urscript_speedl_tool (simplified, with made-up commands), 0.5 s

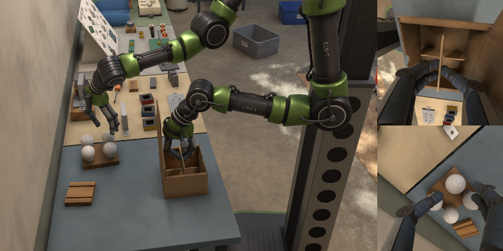R -315 807 1168, -5 100 1, 90 5 -44, 50, tips 0 -3 143, 12 64 147, -12 64 147. L -27 806 992, 6 99 13, -99 8 -14, 0, tips 0 8 145, 12 -8 146, -12 -8 146. Base. Camera 1734, 0 57 82, 100 1 0

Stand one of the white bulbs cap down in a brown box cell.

right: speedl(in_tool([0.002, 0.002, 0.025, 0.00, 0.00, 0.00]), a=5)
right: rq_move(153)
right: set_thumb([0.000, 0.000, 0.000])
right: set_index([0.000, 0.000, 0.000])
right: set_middle([0.000, 0.000, 0.000])
left: speedl(in_tool([0.002, 0.002, 0.017, 0.00, 0.00, 0.00]), a=5)
left: rq_move(255)
left: set_thumb([0.000, 0.000, 0.000])
left: set_index([0.000, 0.000, 0.000])
left: set_middle([0.000, 0.000, 0.000])
set_base([0.000, 0.000, 0.000])
